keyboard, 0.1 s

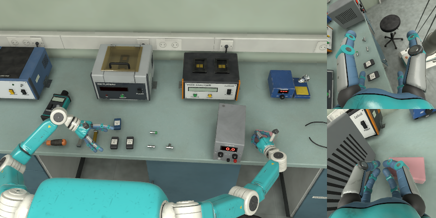R 397 1334 941, -20 34 92, 41 88 -24, 13, tips 0 -13 123, 13 0 123, 0 13 123, -13 0 123. L -320 1189 835, 79 59 -18, 4 -34 -94, 126, tips 0 73 123, 73 0 123, 0 -73 123, -73 0 123. Camera 1396, -3 76 64, 100 5 0

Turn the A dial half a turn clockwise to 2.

R> a7 f3 w2
